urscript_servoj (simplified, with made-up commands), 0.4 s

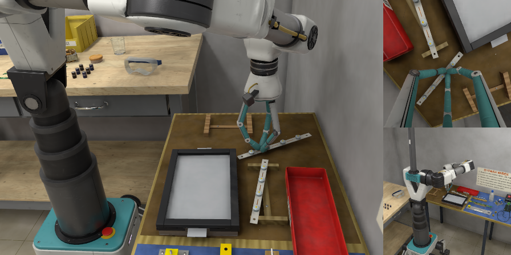R joints 96 25 -115 84 -87 66 116, 554 -45 724, 0 -1 -100, -55 84 0, 4, tips 0 -9 199, 4 3 198, -8 7 199. Torso joints 283. Camera 483 -774 1234, -12 84 -52, 99 9 -7
servoj([1.6784, 0.4288, -2.0043, 1.4657, -1.5169, 1.1536, 2.0174])
rq_move(250)
set_thumb([0.000, -0.009, 0.199])
set_index([0.004, 0.003, 0.198])
set_middle([-0.008, 0.007, 0.199])
set_torso([0.283])

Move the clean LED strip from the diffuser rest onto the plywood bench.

servoj([1.6648, 0.4061, -1.9980, 1.4117, -1.4863, 1.1874, 1.8851])
rq_move(255)
set_thumb([0.000, -0.005, 0.198])
set_middle([-0.005, 0.002, 0.198])
